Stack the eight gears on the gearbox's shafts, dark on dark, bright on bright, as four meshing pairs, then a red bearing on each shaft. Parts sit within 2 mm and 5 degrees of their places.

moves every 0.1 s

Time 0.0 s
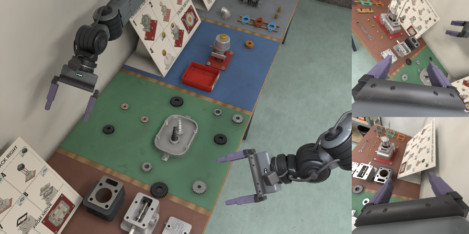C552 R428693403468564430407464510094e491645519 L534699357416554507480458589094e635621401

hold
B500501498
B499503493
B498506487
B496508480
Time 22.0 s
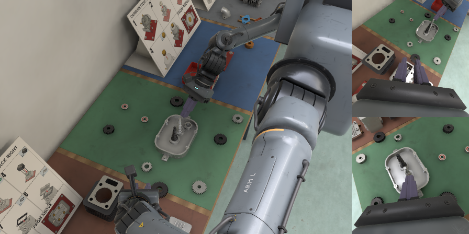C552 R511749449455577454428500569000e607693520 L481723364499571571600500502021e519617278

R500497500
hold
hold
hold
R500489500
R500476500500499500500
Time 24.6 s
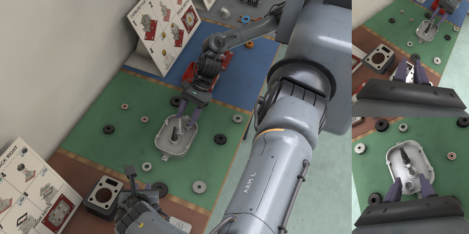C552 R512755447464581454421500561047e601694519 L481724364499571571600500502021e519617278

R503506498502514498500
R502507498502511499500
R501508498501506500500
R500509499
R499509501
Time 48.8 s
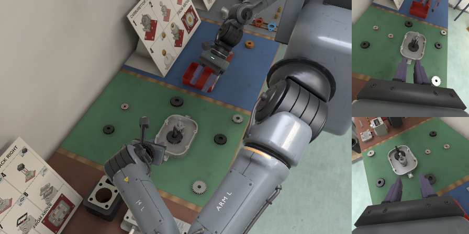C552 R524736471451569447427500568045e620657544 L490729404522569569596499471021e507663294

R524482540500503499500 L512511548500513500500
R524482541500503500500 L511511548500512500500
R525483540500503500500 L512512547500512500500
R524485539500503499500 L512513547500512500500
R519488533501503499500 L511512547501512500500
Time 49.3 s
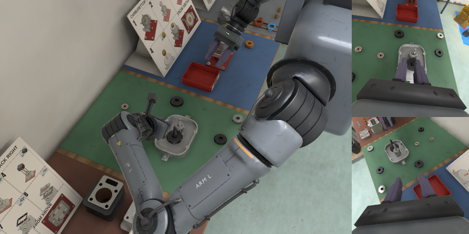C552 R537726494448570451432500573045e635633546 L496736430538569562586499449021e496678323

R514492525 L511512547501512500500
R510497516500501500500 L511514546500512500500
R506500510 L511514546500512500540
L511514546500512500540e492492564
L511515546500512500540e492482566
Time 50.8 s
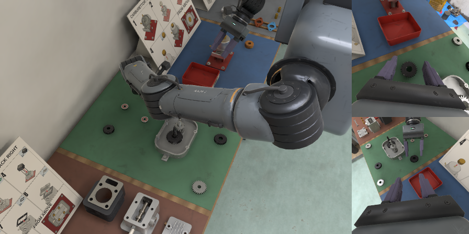C552 R543723504447571453434500575045e638626545 L507756481563568538552500415067e496667398

hold
hold
L500508499
L501515499e506503505
L501516500e506503505
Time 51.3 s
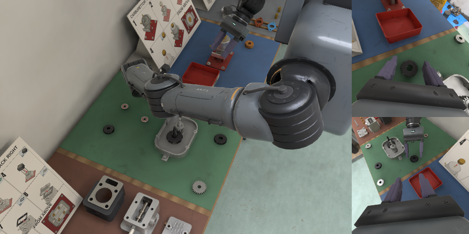C552 R543723504447571453434500575045e638626545 L507759481563568538552500415067e497667400

L500514500e507503506
R500500500 L500510500e506503504
L500506500e504502502
L500504500e501501500
hold
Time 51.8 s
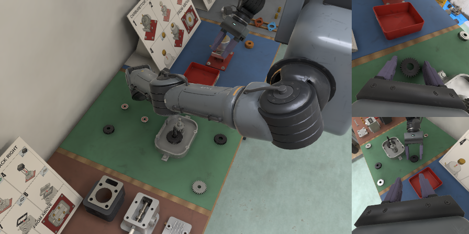C552 R543723504447571453434500575045e638626545 L507764481563568538552500415067e500669402

hold
L500499500500500500475
hold
L500500500
hold
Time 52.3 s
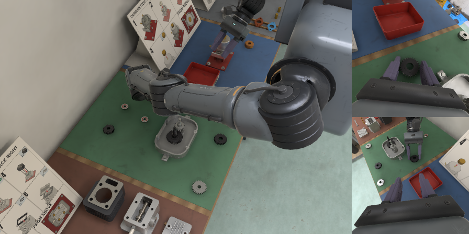C552 R543723504447571453434500575045e638626545 L507764481563568538552500415053e499669402

hold
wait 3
L500491497500498500500
L499481492500495500500
L497473485500491500500e461493446
L497470479500488500500
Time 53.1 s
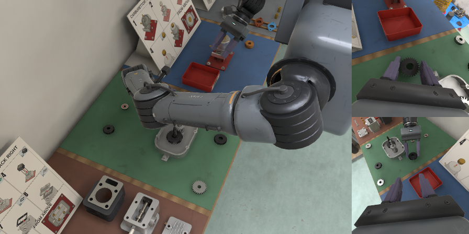C552 R543723504447571453434500575045e638626545 L507757478559568543558500419052e489667388

L498469474501486499500
L498470470501485499500
L498472466501484499500
L498474464500484499500
L499478462500485499500
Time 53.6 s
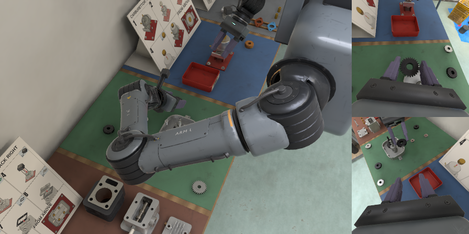C552 R543723504447571453434500575045e638626545 L505741460544568558580500440052e480666350

L498480461501485500500
L498485459501484499500
L497491458500484499500e517498443
L498500464500486500500e518500454
L498510475500489500500
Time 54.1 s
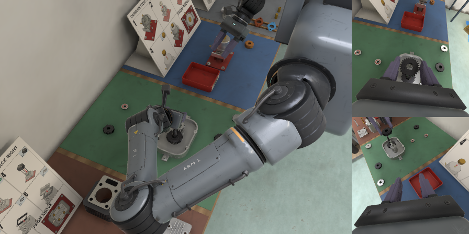C552 R543723504447571453434500575045e638626545 L504735439525568569594500466052e488664319

L499513487500492500500
L499511496500495500500
L499506499
hold
L500500500
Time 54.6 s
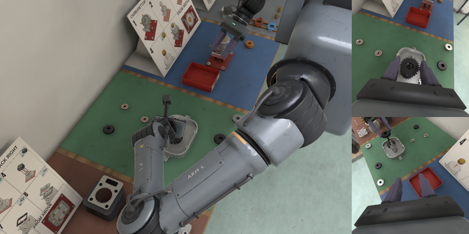C552 R543723504447571453434500575045e638626545 L504740435519568571596500474052e491666315

L500500500
hold
hold
L500502500
L501505500
L501509500
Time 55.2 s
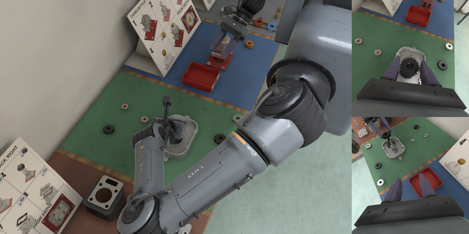C552 R543723504447571453434500575045e638626545 L504741435519568571596500474052e491666315

L500512500
L500514500
L500515500
L500514500
L500513500
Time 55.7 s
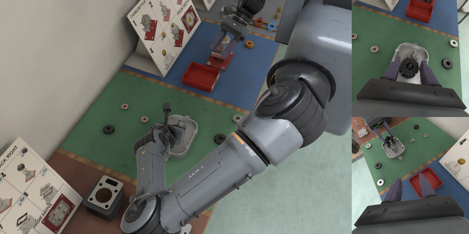C552 R543723504447571453434500575045e638626545 L504749435519568571596500474052e492670317

L500512500
L500509500
L500507500
L500509500
L500510500
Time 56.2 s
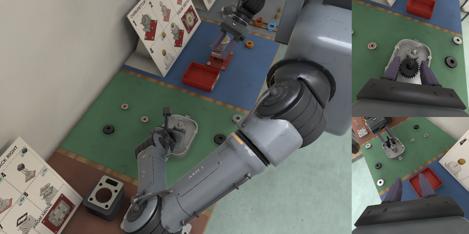C552 R543723504447571453434500575045e638626545 L504754435519568571596500474052e493672318

L501504501
hold
hold
hold
L500500500
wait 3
L501500501500500500510
L501500501500500500509
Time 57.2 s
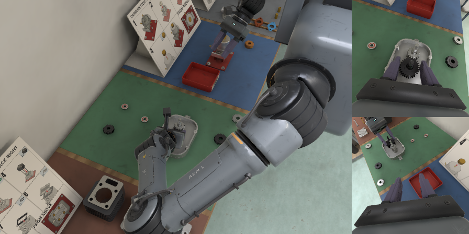C552 R543723504447571453434500575045e638626545 L504754435519568571596500474052e493672319

hold
hold
hold
L499500499
hold
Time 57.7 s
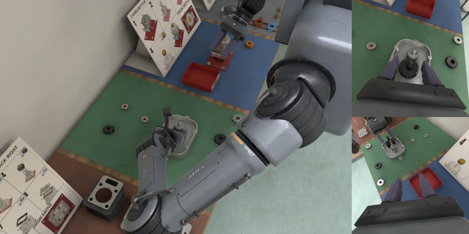C552 R543723504447571453434500575045e638626545 L504754435519568571596500474061e493672319

hold
hold
L500489500
L500477500
L500464501
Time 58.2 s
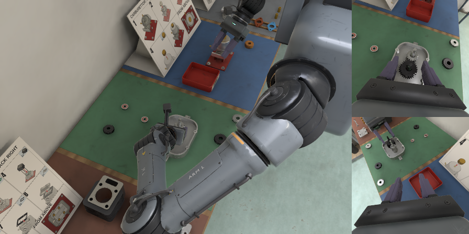C552 R543723504447571453434500575045e638626545 L504748435519568571596500474061e492670317

L504457502500499500500
L516460507
L530470512500499500497
L539485517500498500500
L543499518499497500500
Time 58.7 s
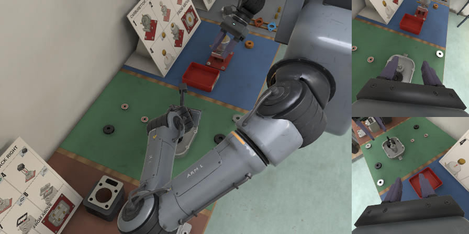C552 R543723504447571453434500575045e638626545 L515732440517568571597500476061e491668318

L545508518
L544514518499498500500
L543517517
L542519517500498500500
L540521516500497500500e518528524
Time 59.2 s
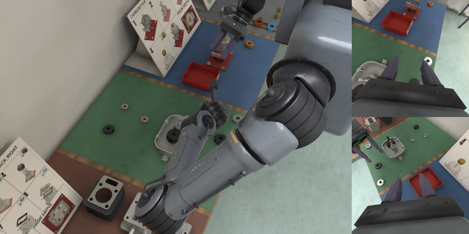C552 R543723504447571453434500575045e638626545 L541741451514569571598500480058e497683331

L541523516499498500500e520527524
L539524516499498500500e524527523
L538525515500498500500e526525522
L531522512500498501500
R500500500 L522517508
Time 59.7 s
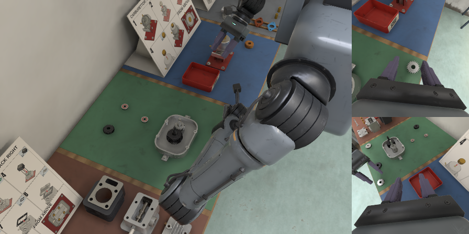C552 R543723504447571453434500575045e638626545 L561753460511570570599500484058e508697343

L512512505500499500500
L506508502
hold
L501501500
hold
hold
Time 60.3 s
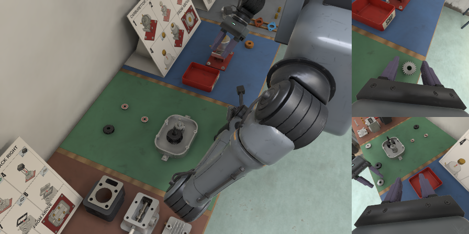C552 R543723504447571453434500575045e638626545 L563756461511570570599500485058e512699346

hold
L500506501
L501513502
L502515501499500500500
L501514500
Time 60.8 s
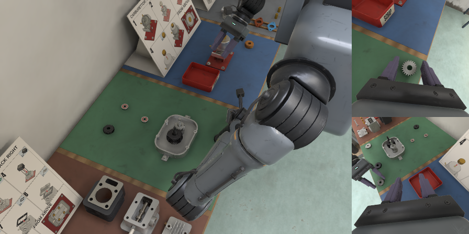C552 R543723504447571453434500575045e638626545 L564761461511571570599500485058e513700347

L500510500
L500507500
hold
hold
L500500500500500500475
hold
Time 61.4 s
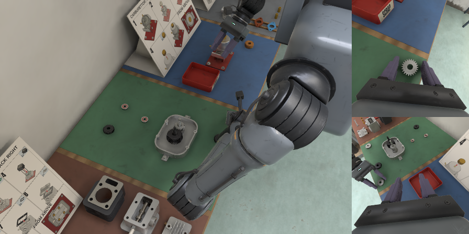C552 R543723504447571453434500575045e638626545 L564764461511571570599500485058e514701348

hold
hold
hold
hold
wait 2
L493491498
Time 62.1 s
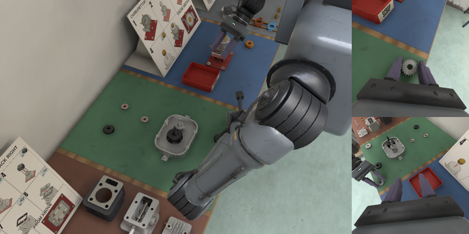C552 R543723504447571453434500575045e638626545 L563764461511571570599500485043e514701348

L485482496
L474476493500501500500
L465474491500502500500
L460474489500502500500
L459476489500502500500
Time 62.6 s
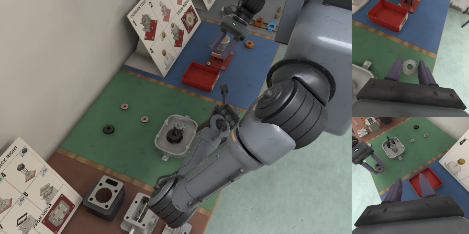C552 R543723504447571453434500575045e638626545 L546750456512571570598500482043e503692340

L459478490
L459479490500502500500
L458481489
L457483488500502500500
L456486488500502500500
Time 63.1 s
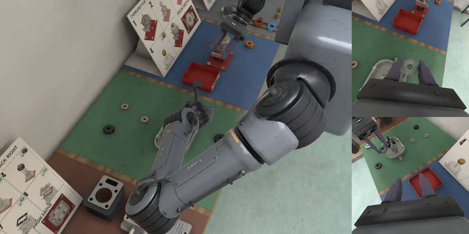C552 R543723504447571453434500575045e638626545 L526741450514571569598500480043e492678330

L456488489500502500500
L463494491
L473501493500501500500
L486506497
L494506499
